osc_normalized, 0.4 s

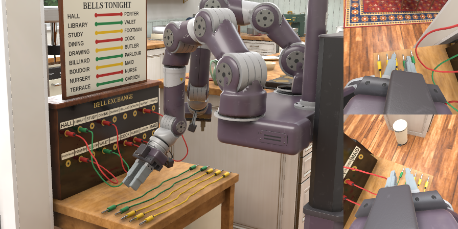R 429 -213 178, 36 -61 -71, -86 -51 -1, 27. L 392 221 98, 21 69 -69, 95 -30 -2, 27. Base. Camera -532 1380 646, 55 -81 -22, -83 -56 1

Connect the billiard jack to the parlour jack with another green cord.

[0.017, -0.080, -0.571, -0.004, 0.007, -0.386, 0.43, 0.318, 0.026, -0.222, 0.001, -0.003, 0.146, 0.43, 0.000, 0.000, 0.000]
